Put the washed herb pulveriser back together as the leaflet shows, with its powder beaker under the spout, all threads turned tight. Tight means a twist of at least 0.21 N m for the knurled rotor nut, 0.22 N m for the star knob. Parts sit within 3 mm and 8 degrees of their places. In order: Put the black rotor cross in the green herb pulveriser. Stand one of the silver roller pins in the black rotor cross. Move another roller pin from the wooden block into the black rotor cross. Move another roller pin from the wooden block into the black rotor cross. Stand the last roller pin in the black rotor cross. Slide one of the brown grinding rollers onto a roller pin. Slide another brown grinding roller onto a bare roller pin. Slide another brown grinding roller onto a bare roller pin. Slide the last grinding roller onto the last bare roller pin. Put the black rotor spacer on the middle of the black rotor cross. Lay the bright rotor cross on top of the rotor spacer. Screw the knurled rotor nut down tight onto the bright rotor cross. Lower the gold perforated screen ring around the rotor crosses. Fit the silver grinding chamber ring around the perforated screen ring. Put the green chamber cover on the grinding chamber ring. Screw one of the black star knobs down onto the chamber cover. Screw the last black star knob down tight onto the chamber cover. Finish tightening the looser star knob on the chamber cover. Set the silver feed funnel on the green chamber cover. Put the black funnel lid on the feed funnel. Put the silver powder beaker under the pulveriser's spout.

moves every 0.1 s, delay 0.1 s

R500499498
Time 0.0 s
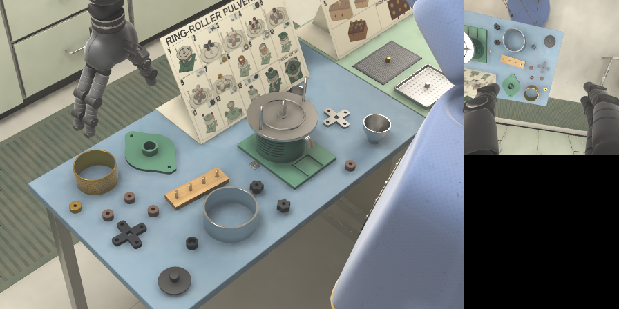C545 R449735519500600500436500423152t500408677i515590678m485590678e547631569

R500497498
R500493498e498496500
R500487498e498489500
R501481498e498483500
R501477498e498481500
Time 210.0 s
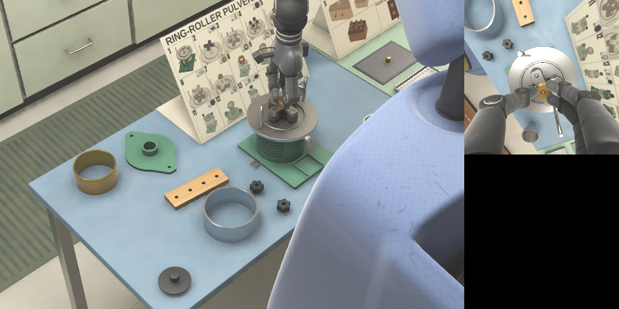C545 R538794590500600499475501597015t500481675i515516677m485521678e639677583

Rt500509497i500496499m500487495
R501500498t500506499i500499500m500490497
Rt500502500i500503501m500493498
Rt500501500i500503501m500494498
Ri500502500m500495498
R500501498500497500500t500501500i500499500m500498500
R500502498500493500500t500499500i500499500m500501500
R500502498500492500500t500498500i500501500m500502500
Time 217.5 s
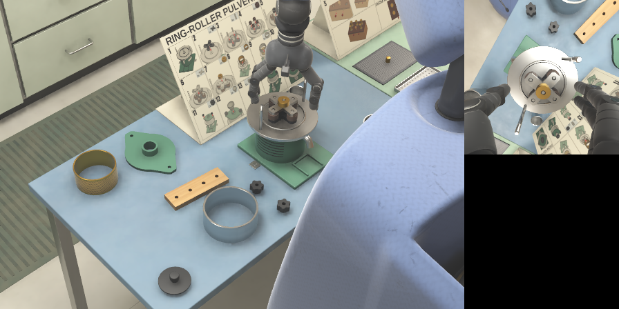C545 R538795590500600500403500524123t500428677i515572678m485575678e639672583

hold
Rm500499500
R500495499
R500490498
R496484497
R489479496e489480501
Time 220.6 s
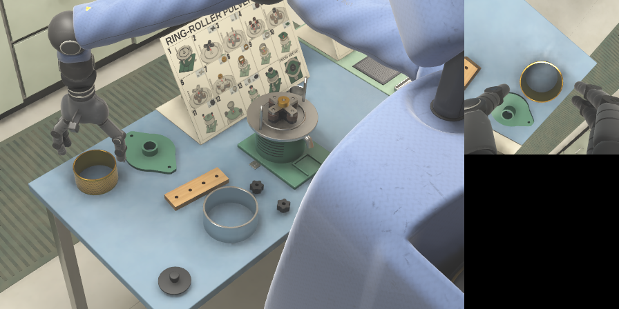C545 R421814563500600500403500524122t500427677i515572678m485572678e521685552

R500507498
R500502499
hold
hold
hold
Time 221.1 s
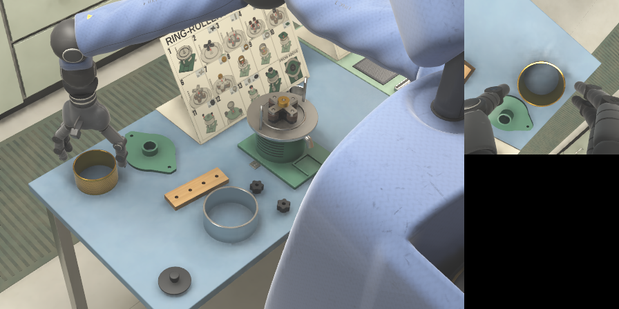C545 R421818563500600501403500524122t500427677i515572678m485572678e521687551

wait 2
R500500498
R500502497
R501503496
R501503497
R500503497
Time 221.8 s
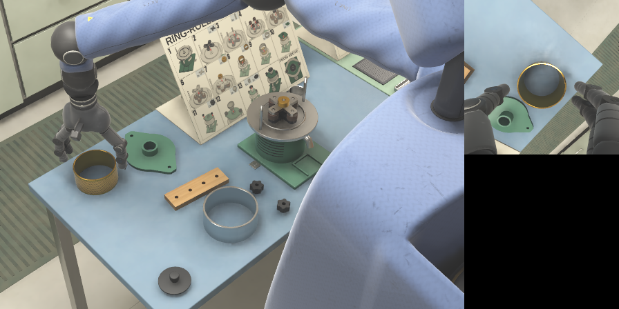C545 R422819562500600501403500524122t500427677i515572678m485572678e521688551

R500504497
R500504497499500500500
R500504498
R500504499
R500503499
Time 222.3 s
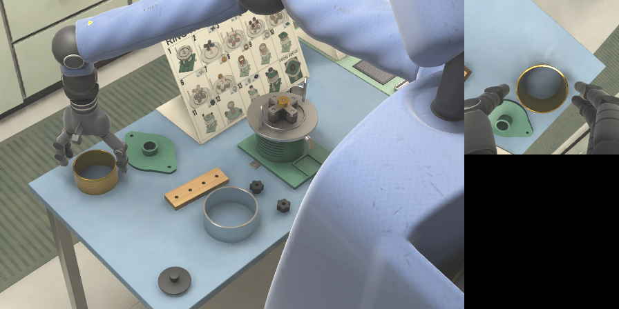C545 R422822561500600499403500524122t500427677i515572678m485572678e520690551

R500503499
R500503499
R500504499
R500504498
R501504498
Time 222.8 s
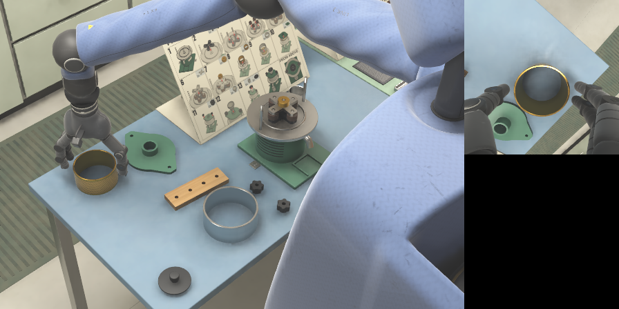C545 R421825562500600499403500524122t500427677i515572678m485572678e520692550

R501504499
R501503499
hold
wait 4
Rt500504500i500494501m500496500
hold
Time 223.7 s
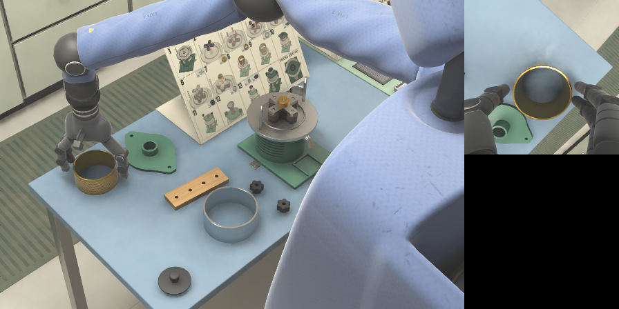C545 R422826562500600500403500524122t500427677i515572678m485572678e520693550

Rt500504500i500494500m500496500
Rt500503500i500496500m500495500
Ri500496500
Rt500502500i500495500m500495500
Rt500503500m500495500
Rt500504500i500496500m500495500
Rt500504500i500500499m500495500
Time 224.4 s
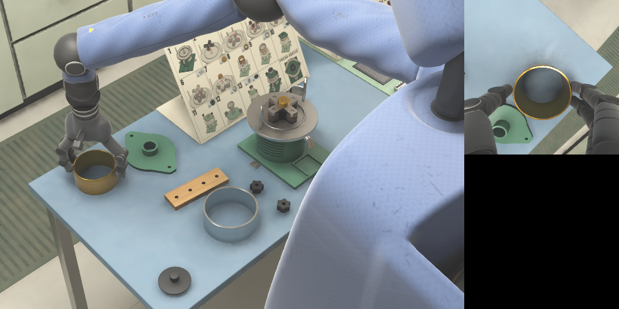C545 R422826562500600500403500524107t500433677i515562678m485563678e520693550

Rt500504500i500501500m500495500
Rm500501500
Ri500496500m500497500
Rt500511500i500489500m500490500
Rt500518500i500483500m500483500
Rt500520500i500484500m500483500
Rt500522499i500483499m500481499
Rt500523499
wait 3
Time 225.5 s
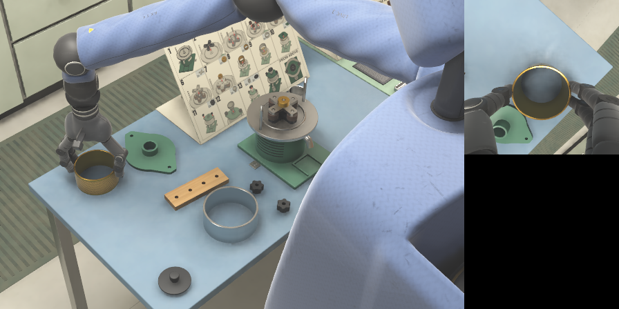C545 R422826562500600499403500524097t500438677i515558678m485558678e520693550

R500497498
R500493498
R502486500
R507478501
R515469502e512478514
R523463505
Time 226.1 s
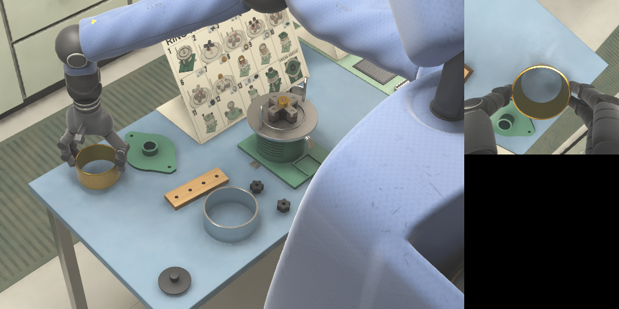C545 R424820562500600500403500524097t500438677i515558678m485558678e522690552

R531459507
R537456508
R539454510500501499500e537469524
R540454510e536468520
R541454509e539470519
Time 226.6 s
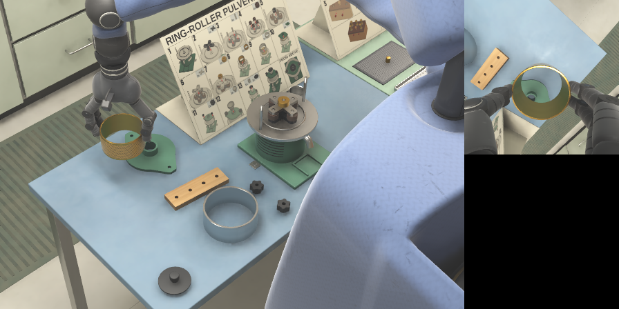C545 R442798567499600501403499525097t500438677i515558678m485558678e541672567

R541454509499501499500e540471517
R542456510
R544459510
R549466511e542469510
R554475513499501498500e545468508
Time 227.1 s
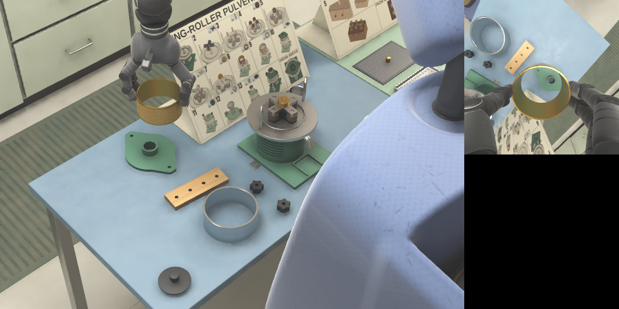C545 R463777572499600501403499526097t500438677i515558678m485558678e566656577

R556483514e548478508
R558492513499501499500e551492509
R559496514500501499500e555499509
R559498515500501499500e555501507
R558497514e554500504
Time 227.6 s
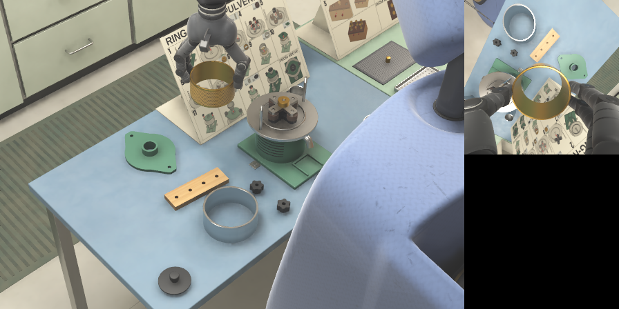C545 R494770580500600500404499528097t500438677i515558678m485558678e595646581

R558498513500501499500e555502502
R557500513e554504500
R555502513e551505498
R548507511e543507497
R537514508500501499500e531511498
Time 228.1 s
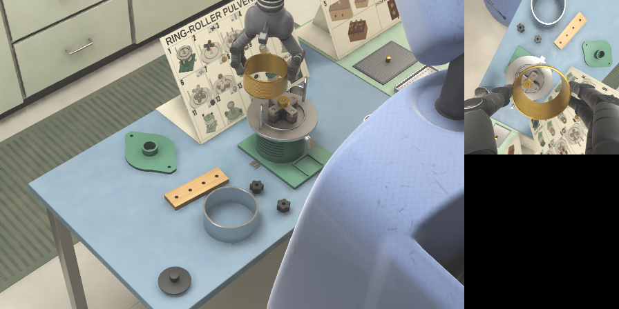C545 R525770588500600501404499529097t500438677i515558678m485558678e626646582

R523517504e517514500
R511516501e506511501
R503512499
R500505499
R500500499500500500500
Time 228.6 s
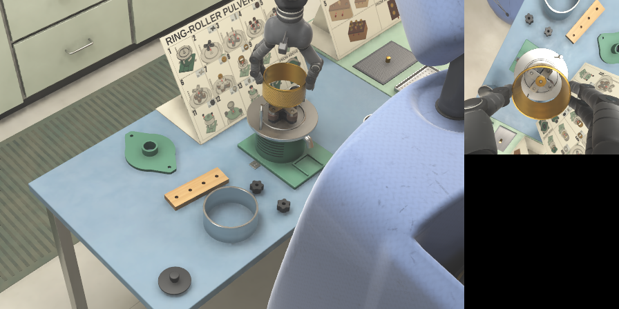C545 R537780591500600500404500529097t500438677i515558678m485558678e635651582

hold
hold
hold
hold
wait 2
R500500497e501507499
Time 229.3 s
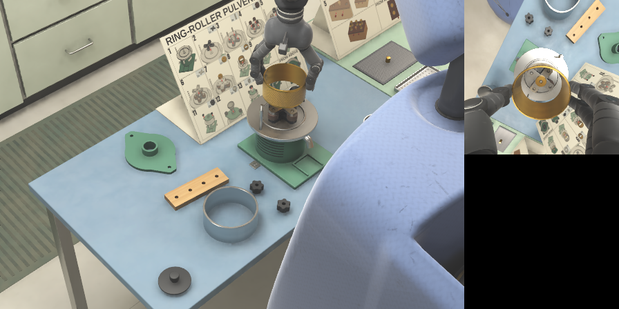C545 R537780591500600500404500529097t500438677i515558678m485558678e636651582

R500504497
R500509497
R499513498
R499521498
R499522498
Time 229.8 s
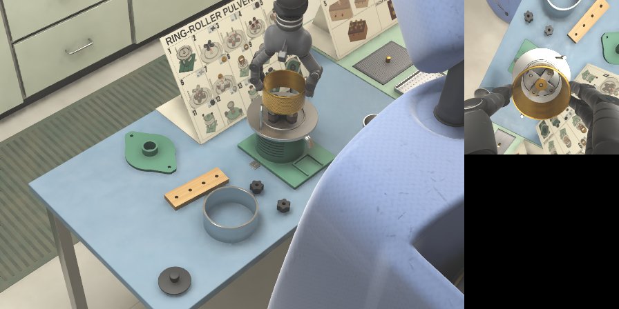C545 R537786590500600500404500529097t500438677i515558678m485558678e635655582

R500517498500500500500
R500511498e497508502
R500505498e498503501
R500501498
hold
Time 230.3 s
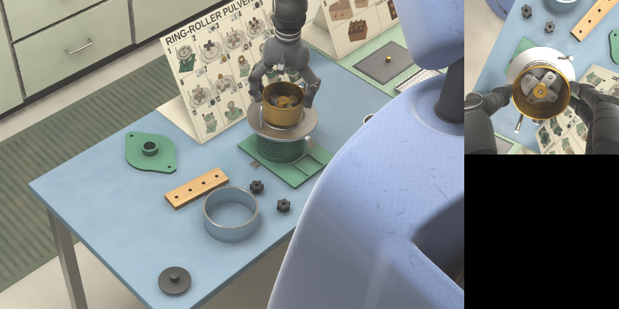C545 R537794590501600500404501529097t500438677i515558678m485558678e633659583

R500498499
hold
hold
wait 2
R500498499499500500500
R501499499
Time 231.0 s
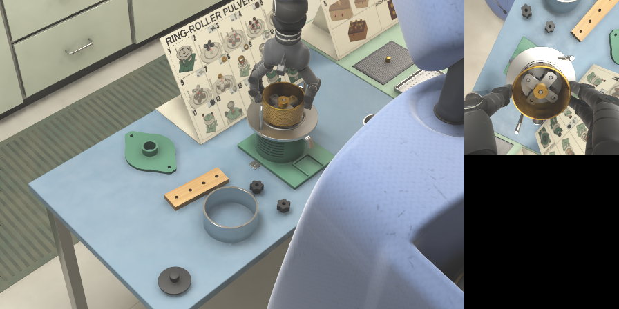C545 R537794590500600500404500529097t500438677i515558678m485558678e633660583

R501501499499500500500
R500502498
R499502498
R499501499
R500501499
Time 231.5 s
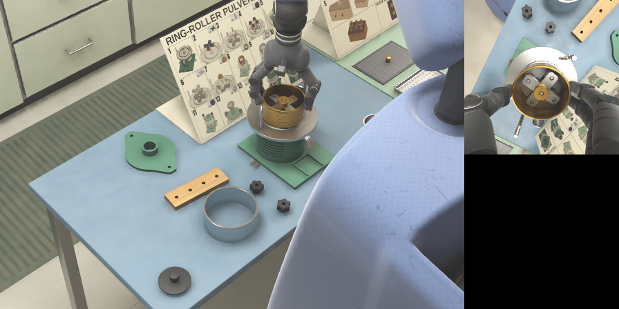C545 R537796590500600498404501529097t500438677i515558678m485558678e633661583

R500501498
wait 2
Rt500511500i500491500m500491500
Rt500499500i500499500m500499500
Rt500498500i500501500m500501500
Rt500498500i500503500m500503500
Rt500497500i500504500m500504500
Rt500493500i500509500m500508500
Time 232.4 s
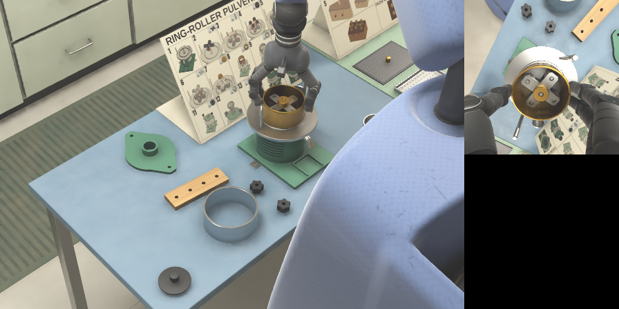C545 R537797590500600498404501529102t500435677i515559678m485560678e633662583

Rt500488500i500516500m500515500
Rt500485500i500520500m500520500
Rm500515500
Rt500492500i500508500
Rt500494500
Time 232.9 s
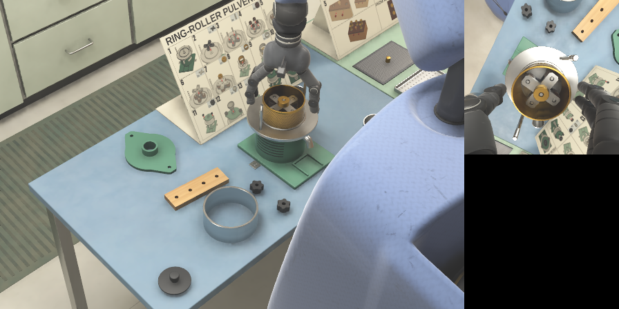C545 R537797590500600498404501529135t500421677i515578678m485578678e633662583

Rt500496500m500501500
Rt500500499
Rt500502500
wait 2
R500496499
R500491499
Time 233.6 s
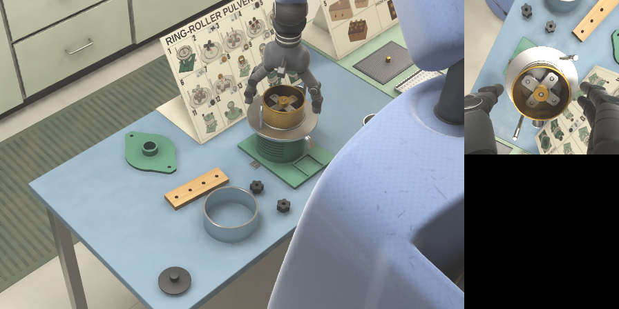C545 R537797590500600498404501529145t500416677i515583678m485583678e633662583

R497487494
R494484487
R488489477
R482501465e482503503
R478511456e473508504
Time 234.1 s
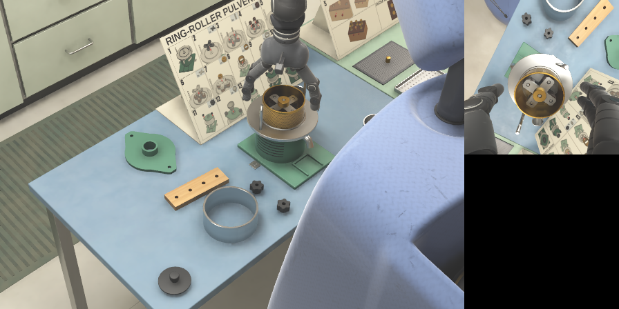C545 R535791585500600498404501529145t500416677i515583678m485583678e632659583

R475516452e468511504
R475517451501500500500e464513503
R475518450e463515503
R475517450e462517502
R475517450e459517500
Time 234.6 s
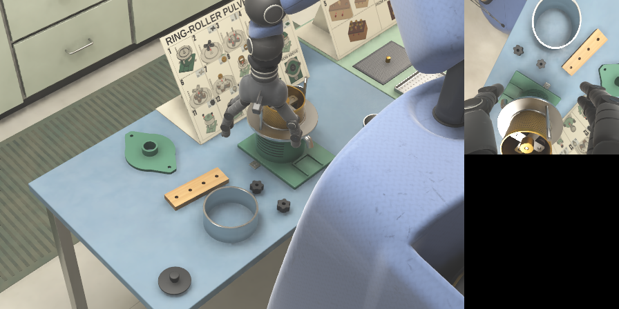C545 R522800561501600500404501529145t500416677i515583678m485583678e613664585

R475518450e460519499
R476518452e460521497
R479518458e464521496
R483518465e468519495
R488516476501500501500
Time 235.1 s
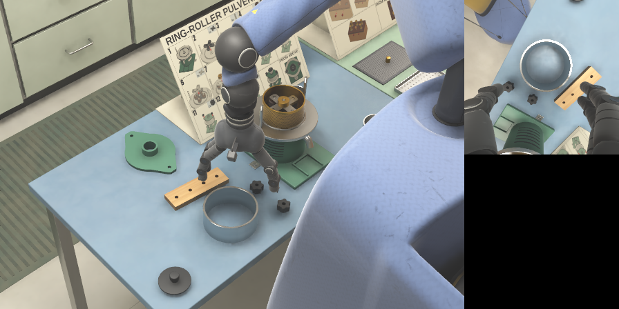C545 R509811535501600500404501530145t500416677i515583678m485583678e589674584

R494514485
R497509493
R500506497
hold
hold
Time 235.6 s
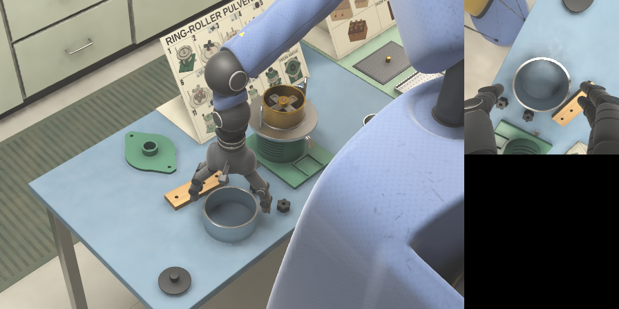C545 R505818528500600500404500530145t500416677i515583678m485583678e581680582

hold
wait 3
R499500498
R499503498
R500504498
R500504499
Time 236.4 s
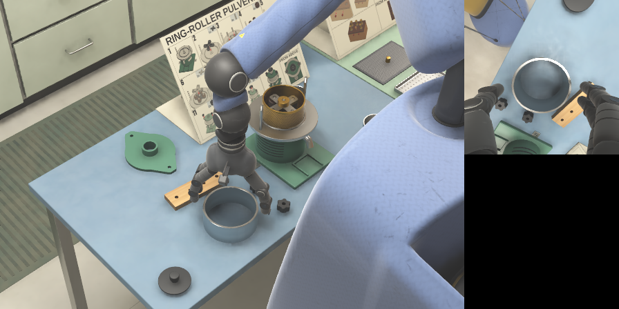C545 R505819528500600500404500529145t500416677i515583678m485583678e581681582

R500504499499500500500
R500505498
R500505498
R499504498
R499504499
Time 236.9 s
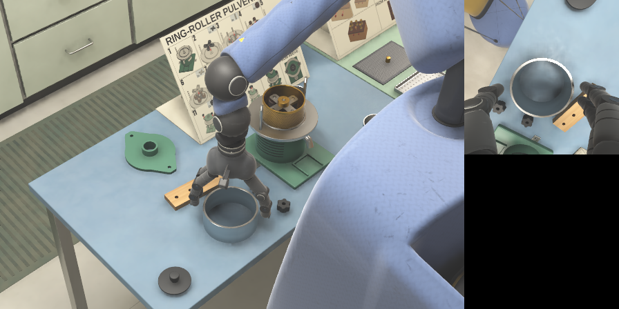C545 R505822528500600499404501529145t500416677i515583678m485583678e581683582

R500504499
R500504498
R500504498
R500504499
R500504499e500501500
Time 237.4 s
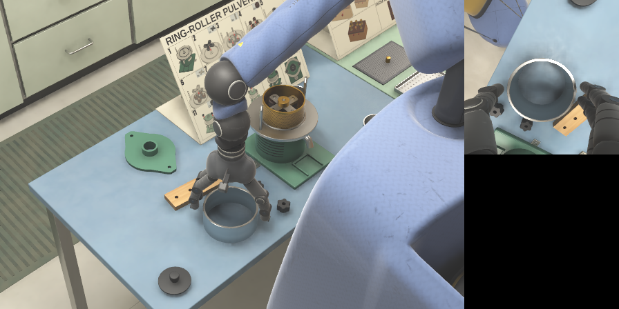C545 R505825528500600499404501529145t500416677i515583678m485583678e581686582

R500503499
hold
hold
hold
hold
hold
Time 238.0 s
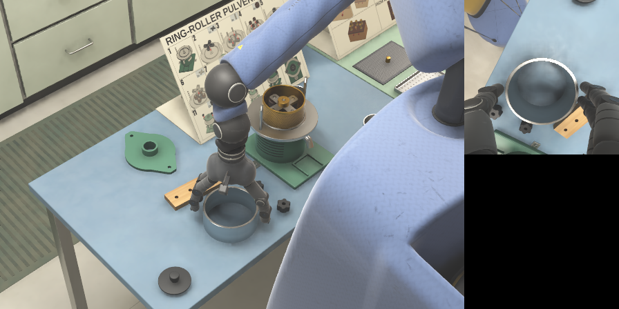C545 R505826528500600499404500529144t500416677i515583678m485583678e580686582

Rt500505500i500495500m500495500
hold
Ri500495500m500495500
Rt500502500i500496500m500495500
Rt500502500i500496500m500495500
Ri500496500m500495500
Rt500503500i500496500m500495500
Rt500503500i500496500m500495500
Rt500504500i500495500m500501500
R500499498t500499500i500499500m500499500
Rt500508501i500494501m500492501
Rt500518503i500487502m500485502
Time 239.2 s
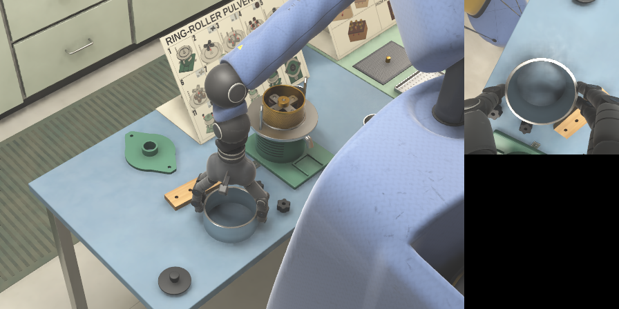C545 R505827528500600499404501529126t500423677i515572678m485573678e580686582

Rt500525502i500481502m500481502
hold
Rt500525501i500481501m500480501
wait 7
R499497499
R499494499
R501486500
R502477503
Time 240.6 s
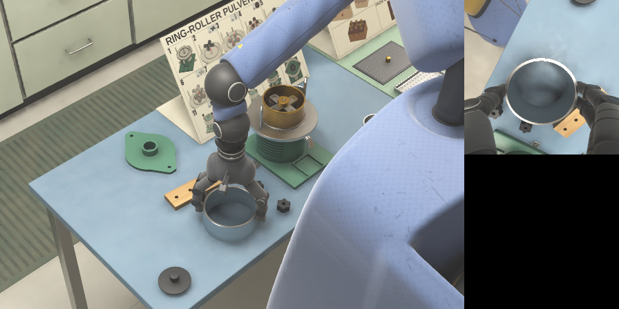C545 R505825528500600499404501529122t500426677i515570678m485571678e580685582

R504467508
R507459513
R511453518e526464504
R512449522e530461503
R512447524e534463502
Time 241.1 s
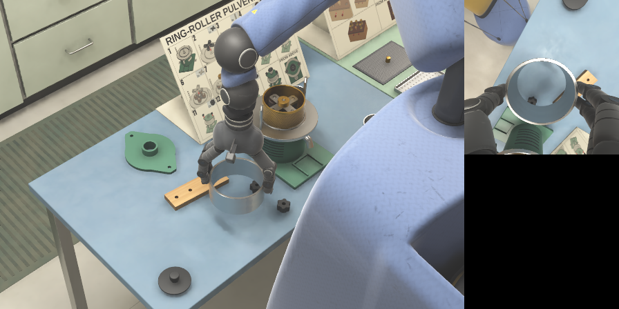C545 R509805535500600500404500529122t500426677i515570678m485571678e590672584

R513446524e535465500
R514447526e535465498
R516450529501500499500e537469497
R518456535e541476497
R521466542e541482496
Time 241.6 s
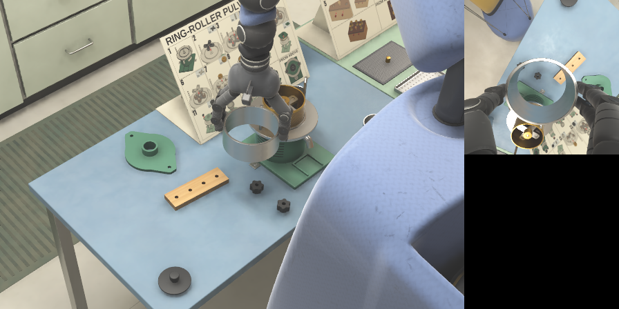C545 R516780549499600500404500529122t500426677i515570678m485571678e609653583

R524477547e541490496
R526488550e539499497
R526495550e535502497
R525501549e530504497
R522507542e523508498
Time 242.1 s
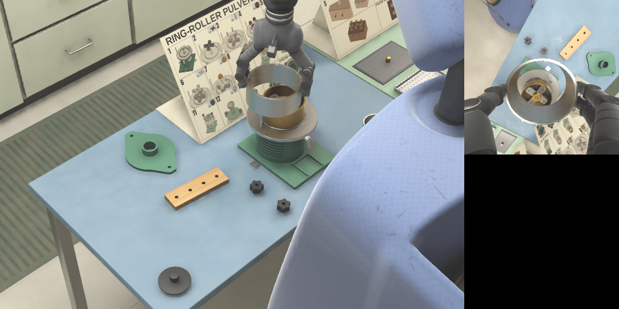C545 R531770578500600499404500529122t500426677i515570678m485571678e631648581

R516514530e515511500
R509518517e506513502
R504517507e501510502
R501511501
R499505499
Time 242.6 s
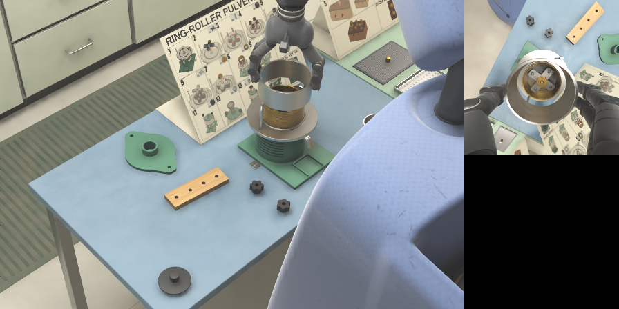C545 R538778590500600499404500529122t500426677i515570678m485571678e637653581

hold
R500499498
hold
hold
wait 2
R499500498
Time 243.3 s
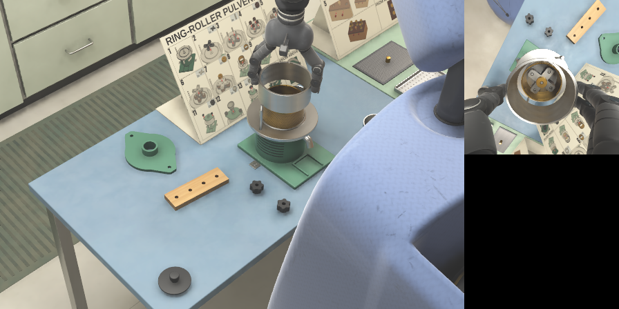C545 R538780590500600500404500529122t500426677i515570678m485571678e637654582

R499503498
R500508499
R500514499
R500519499
R499520498e496513503
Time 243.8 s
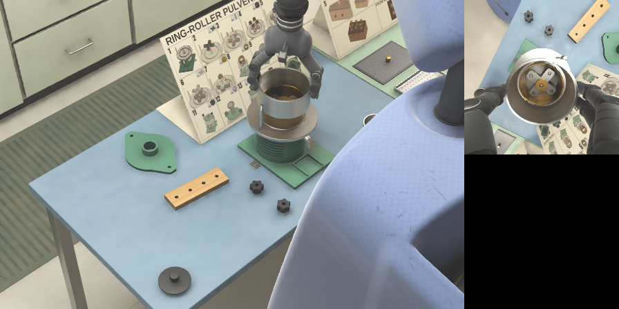C545 R537786590500600500404500529122t500426677i515570678m485571678e636656582

R499516498500500501500e497510502
R500509498e499508501
R500505498e500505500
R500501498500500500500
hold
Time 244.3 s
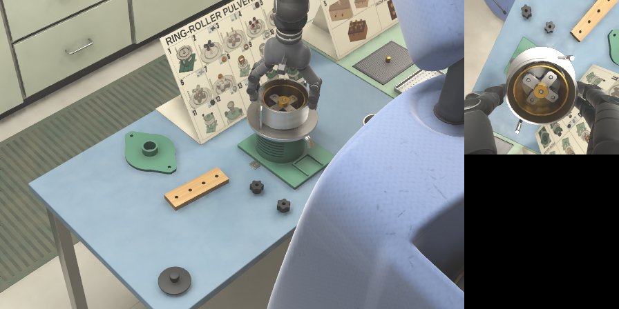C545 R537794590500600500404500529122t500426677i515570678m485571678e634660583

hold
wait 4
R500498499
R500499499499500500500
R500500499
R499501499
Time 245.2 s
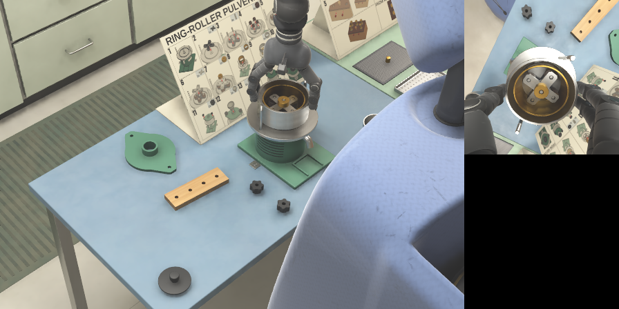C545 R537794590500600499404500529122t500426677i515570678m485571678e634661583

R499502499
R500502498
R500501498
R500500498
hold
